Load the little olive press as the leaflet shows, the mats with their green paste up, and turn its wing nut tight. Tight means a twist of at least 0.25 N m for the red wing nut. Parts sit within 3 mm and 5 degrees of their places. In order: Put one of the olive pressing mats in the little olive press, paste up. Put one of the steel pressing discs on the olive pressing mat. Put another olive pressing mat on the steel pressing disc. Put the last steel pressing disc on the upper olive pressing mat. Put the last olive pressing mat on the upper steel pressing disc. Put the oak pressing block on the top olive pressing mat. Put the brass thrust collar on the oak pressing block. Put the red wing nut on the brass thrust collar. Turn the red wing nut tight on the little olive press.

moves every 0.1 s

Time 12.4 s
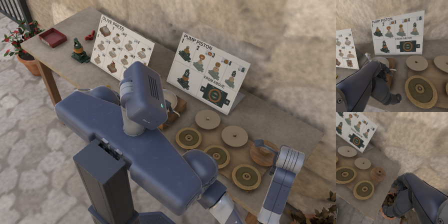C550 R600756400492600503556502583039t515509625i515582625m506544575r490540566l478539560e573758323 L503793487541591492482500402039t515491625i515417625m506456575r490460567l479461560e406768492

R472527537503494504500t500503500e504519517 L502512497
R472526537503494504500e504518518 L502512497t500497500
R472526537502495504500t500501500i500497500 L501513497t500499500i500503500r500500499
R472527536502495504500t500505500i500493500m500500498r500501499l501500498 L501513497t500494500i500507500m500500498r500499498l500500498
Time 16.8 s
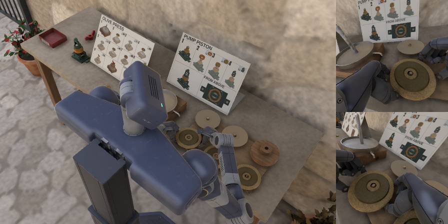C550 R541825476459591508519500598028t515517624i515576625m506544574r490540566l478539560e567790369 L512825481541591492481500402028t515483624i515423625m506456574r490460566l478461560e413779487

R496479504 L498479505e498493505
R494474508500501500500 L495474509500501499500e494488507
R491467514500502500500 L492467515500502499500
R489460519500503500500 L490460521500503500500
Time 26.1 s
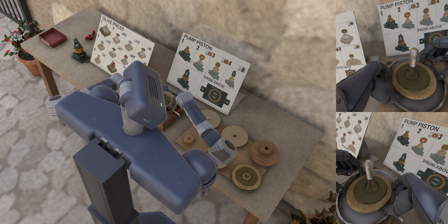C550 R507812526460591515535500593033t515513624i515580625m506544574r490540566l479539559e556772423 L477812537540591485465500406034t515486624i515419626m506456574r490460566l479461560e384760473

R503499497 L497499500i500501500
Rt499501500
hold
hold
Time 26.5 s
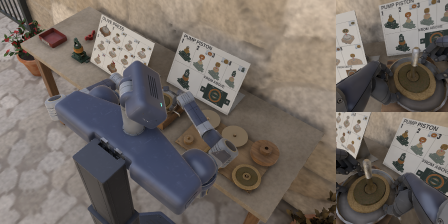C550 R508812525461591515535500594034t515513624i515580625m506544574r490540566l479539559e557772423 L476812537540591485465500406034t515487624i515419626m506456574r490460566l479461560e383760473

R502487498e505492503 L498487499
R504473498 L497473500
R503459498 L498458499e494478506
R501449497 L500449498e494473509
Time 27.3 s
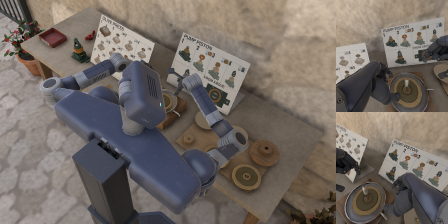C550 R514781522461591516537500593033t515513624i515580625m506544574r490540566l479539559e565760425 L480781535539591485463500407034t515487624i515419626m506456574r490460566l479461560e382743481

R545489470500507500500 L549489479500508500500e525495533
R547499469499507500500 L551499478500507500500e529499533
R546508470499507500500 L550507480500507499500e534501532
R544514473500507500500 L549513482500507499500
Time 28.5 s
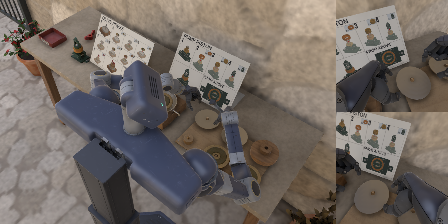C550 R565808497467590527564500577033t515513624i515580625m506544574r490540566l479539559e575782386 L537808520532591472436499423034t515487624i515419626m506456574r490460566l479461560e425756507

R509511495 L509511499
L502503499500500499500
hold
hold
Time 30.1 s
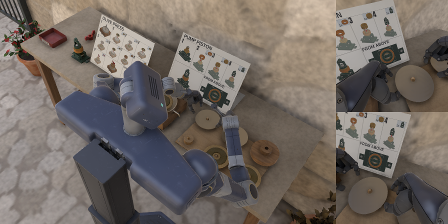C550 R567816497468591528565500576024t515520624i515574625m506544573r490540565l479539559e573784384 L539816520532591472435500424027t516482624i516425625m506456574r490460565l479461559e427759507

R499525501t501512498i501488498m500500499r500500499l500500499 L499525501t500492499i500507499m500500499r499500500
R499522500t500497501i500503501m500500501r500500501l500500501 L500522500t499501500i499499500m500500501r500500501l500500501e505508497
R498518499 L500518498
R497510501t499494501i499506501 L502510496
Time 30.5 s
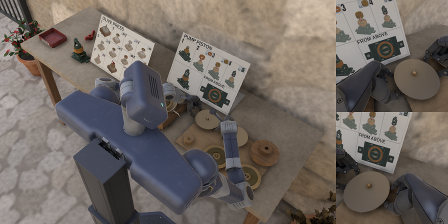C550 R567825497468591528565500576025t515519625i515575626m506544574r490540566l479539560e570787384 L540825520532590472435500424026t515482624i515425625m506456575r490460566l479461560e429764505

R494503503 L505503494
R494499504 L506499494
R494498504 L505498495
R496492502e505495506 L503492496
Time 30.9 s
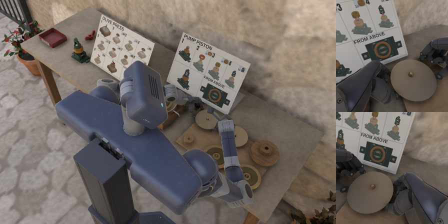C550 R565825499468591528565500576027t513517625i515576625m506544574r490540566l479539560e569787386 L542825519532591472435500424028t514483624i515424625m506456575r490460567l479461560e431765504

R497485501 L500485497
R493478501500498500500t502500500 L494478498500499500500t502500500
R488472502500497500500t503500500 L487473499500498500500i501500500e487488503
R481464505500496500500 L479465500500496500500e480484503
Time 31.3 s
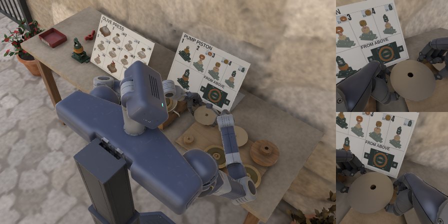C550 R561816500467591527563500577028t513517625i515576625m506544574r490540566l479539560e572785388 L538815519533591473437500423028t514483624i515423625m506456575r490460567l479461560e427762505

R476458507500495500500t503500500 L474458501500495500500t503500501e475482501
R474455507500494500500t504501500i501500500 L472455501500495500500i501501500e474480500
R473455507500494500500 L471455501500495500500e474478499
R473455508500494500500 L471456501500494500500t502499500i501502500e475478497
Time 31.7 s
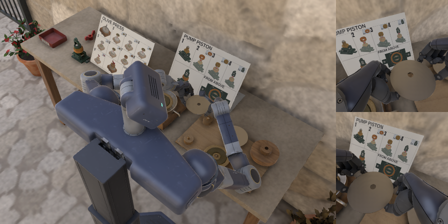C550 R551797503466591524557500582028t515517625i515576625m506544574r490540566l479539560e576777396 L526797520535591477444500417029t515484625i515423625m506456575r490460567l479461560e415754505

R472455508500494500500 L470456501500494500500e475477495
R468459511500494501500 L467460503500494500500t502498500i500502500e473478492
R463465514501493501500 L462466506500494500500
R459474518501493500500t503501499 L457475511499494500500i500502500
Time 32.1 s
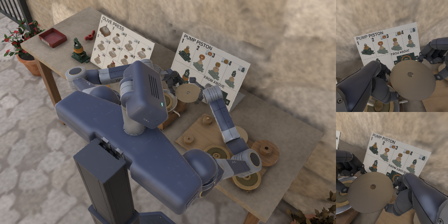C550 R537781509463591521549500587028t515517624i515577625m506544574r490540566l479539560e576768408 L511781523537591480452501412029t515483625i515423625m506456575r490460567l479461560e403745500

R456484521500493500500e485482534 L454484514499494500500e466491477
R455493524500494500500i500499500e481484533 L453493516500495500500i500503500e468495473
R455500525500494500500e477488531 L454500518500495500500e471501471
R456503524501495500500e475491528 L456503517500495500500i501503500e476504472
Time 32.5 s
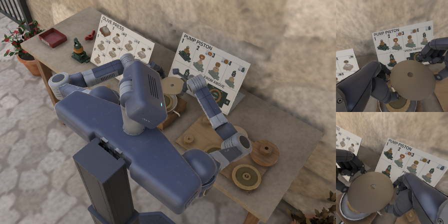C550 R518780520462591516540501592028t515517624i515576625m506544574r490540566l479539560e568761422 L491780532539591483460500409028t515483625i514423625m506456575r490460567l479461560e388744488

R460503522501495501500t503501501i500499500e475492525 L459504516500495500500t501498499e480504474
R469501516501496500500e479493518 L468503512500496500500e487502481
R480500510501498500500t503502501i500499500e485495512 L479501507500497500500
R490500504 L491500502
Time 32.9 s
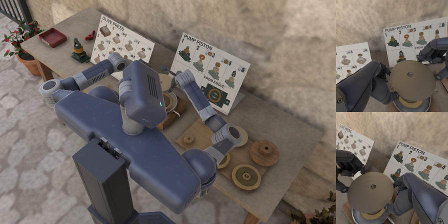C550 R506781526461591515536500593028t515517625i515576625m506544574r490540566l479539560e559758430 L478781537540591485465500406028t515482624i515423625m506456575r490460567l479461560e381745479

hold
Li501503500
L501499497
R500498499500500500500 Lt502499501
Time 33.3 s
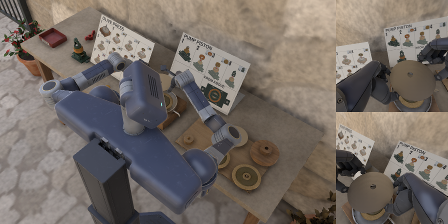C550 R506781527461591515536500593028t515517625i515576625m506544574r490540566l479539560e559758431 L478781537540591485465500406028t515482624i515423626m506456575r490460567l479461560e381745479

Rt502503500
hold
R500500498 L502500498
R501506498 L502506497
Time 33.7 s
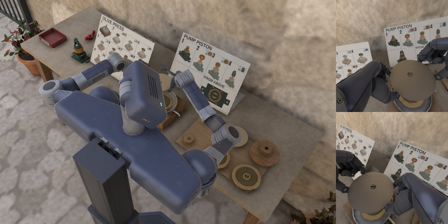C550 R505781527461591515535500594028t515517625i515576625m506544574r490540566l479539560e559758431 L478781537540591485465500406028t515483625i515423626m506456575r490460567l479461560e381745479

R501512497t503502499 L502512496
R501515497 L502514497
R500515498 L501515497
R500517498 L501517497i501503500
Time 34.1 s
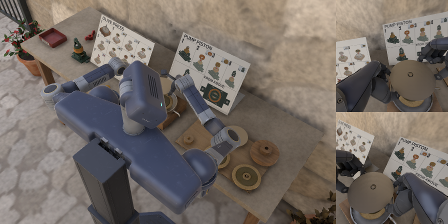C550 R506788526461591515535500593027t515517624i515576625m506544574r490540566l479539560e559762429 L478788537540591485465500406028t515483625i515424626m506456575r490460567l479461560e381749478

R500521498t503502500 L501521498t501498499
R500527499 L501527498e503513497
R500532499 L501533498e504514497
R500531499t504502501 L501531498
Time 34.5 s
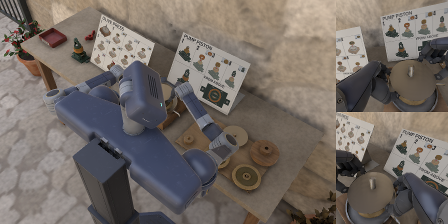C550 R506799526461591515535500594028t515517624i515576625m506544574r490540566l479539560e557767427 L478799537540591485465500406027t515482624i515424626m506456575r490460567l479461560e382754476

R499526498e497508496 L501526498
R499519498 L501519498
R500514499t504498500i501503499 L500514498t501503500i501499499
R502508498i501504499 L498508499t501504500i501498499
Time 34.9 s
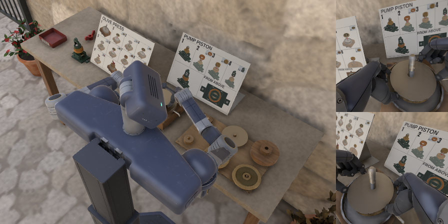C550 R506809526461591515535500594030t516515625i515578625m506544574r490540566l479539560e556770425 L478809537540591485465500406029t515484624i515423625m506456575r490460567l479461560e384759474

R505504497t503498500i500504500 L496504500i501497500
R507503496t503499500 L494503501t500503500
R506504496500500500500t501499500 L495504500t499501500i500499500
L497503500i499499500
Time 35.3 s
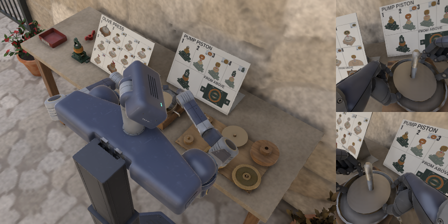C550 R508810526461591515535500594034t518513625i515581625m506544574r490540566l479539560e557771424 L476810538540591485465500406033t515487624i516421625m506456575r490460567l479461560e383760473

Rt499500500
R501500499t498500500 L499499499
Rt498500500
hold
Rt499500500
L501499498
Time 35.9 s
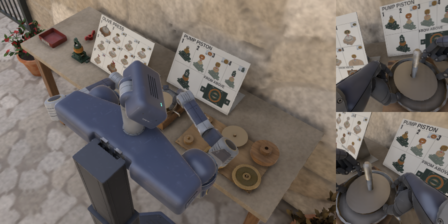C550 R508811526461591515535500594034t516513625i515581625m506544574r490540566l479539560e557771424 L475811538540591485465500406034t515487624i515420625m506456575r490460567l479461560e383760473

R501499498
L501499498
hold
R500499498
hold
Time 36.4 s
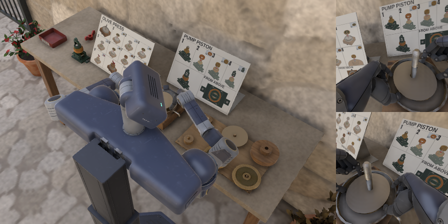C550 R508811526461591515535500594034t515513625i515581625m506544574r490540566l479539560e557771423 L476810538540591485465500406034t515487624i515420625m506456575r490460567l479461560e383760473

R501493498 L499493499
R503482497 L498482499
R503468497 L497468499e495481506
R501455498 L498455499e494474509
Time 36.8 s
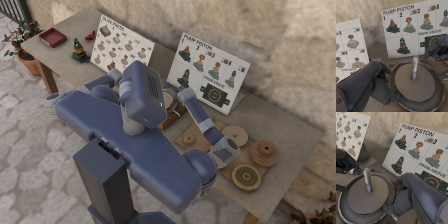C550 R509803525461591515536500593034t515513625i515581625m506544574r490540566l479539560e559769424 L475803538540591485465500406034t515487624i515420625m506456575r490460567l479461560e382756473

R502448497e508477510 L502448497e495473510
R504447493e510476508 L505447493e497473510
R512455484500499500500e515484499 L512455483e499476509
R522469472500498500500e522495486 L521469470500498500500e502483510
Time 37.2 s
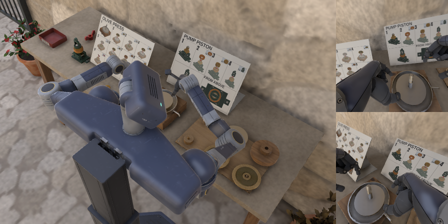C550 R510784523461591515535500594034t515513625i515581625m506544574r490540566l479539560e564761426 L476784536540591486465500406034t515487624i515420625m506456575r490460567l479461560e380744477

R530482464500497500500e526505474 L529482460500497500500e506491513
R534494460500496500500e526511467 L532493456500497500500e511498517
R534502459499496500500e523515462 L533501455500497500500e516504523
R533506459499496500500e520517460 L532506455500497500500e524509527
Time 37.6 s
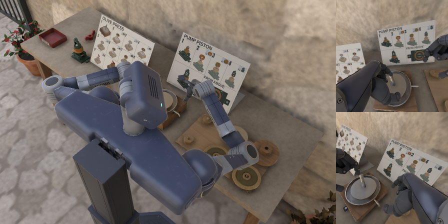C550 R525778506460591513531499595034t515513625i515581625m506544574r490540566l479539560e575765412 L491778517540591487469500405034t515487624i515420625m506456575r490460567l479461560e384743484

R533510460500497500500e516518457 L532509456500497500500e532512532
R533514461500497500500 L532512457499497500500e541516535
R533517461499496501500 L532515457499497500500e550519535
R532520462499496501500 L531519458500496500500e558523532
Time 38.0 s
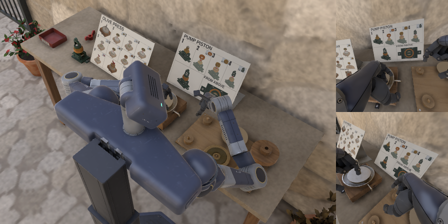C550 R540783489459591511526500597034t515513625i515581625m506544574r490540566l479539560e580773393 L504783499541591489474500404034t515487624i515420625m506456575r490460567l479461560e401749498

R532521463500497500500 L531521459500496500500e564525527
R531523464500497500500 L531522460500497500500e568527518
R530523464499496500500 L530523460500497500500e570528508
R530523464499496500500 L530524460500497500500e569527499
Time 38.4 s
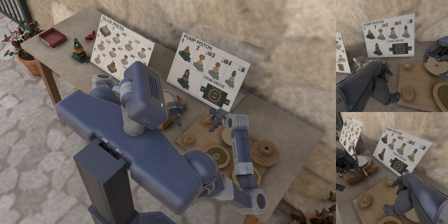C550 R552792476459590510522499597034t515513625i515581625m506544574r490540566l479539560e577782373 L516792484541591491478500402034t515487624i515420625m506456575r490460567l479461560e430761506

R531523465500497500500 L530523460500497500500e566526491
R531523465500497500500 L530523459500497500500e562525483
R530523464499497499500 L529523460500497500500e557523477
R529523465499496499500 L529523461500497500500e551520473
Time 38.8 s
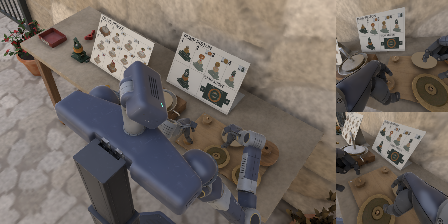C550 R566802461458590508518499598034t515513625i515581625m506544574r490540566l479539560e570787358 L530802467541591493483500401034t515487624i515420625m506456575r490460567l479461560e457772500

R526520469 L525520465500498500500e541515474
R520515477500498500500 L519515473e529510479
R511509486 L511509484500499499500e517505487
R503503494499499500500 L503503494e507502494
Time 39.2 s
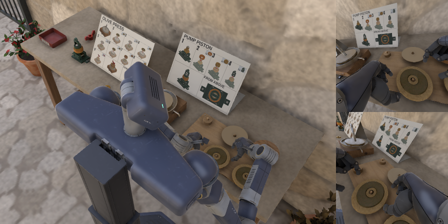C550 R576810449458591507514499599034t515513625i515581625m506544574r490540566l479539560e566789352 L540810453541591494486500401034t515487624i515420625m506456575r490460567l479461560e471777491

Le500500499
hold
L499499500
hold
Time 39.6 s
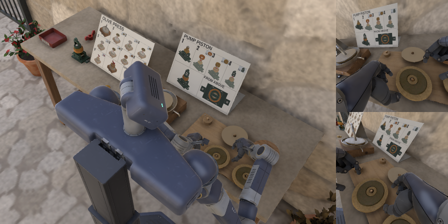C550 R577811448458591506513500599034t515513625i515581625m506544574r490540566l479539560e566788352 L540811453542591494487500401034t515487624i515420625m506456575r490460567l479461560e471777490

hold
R499499500
hold
R498499502 L498500501
hold
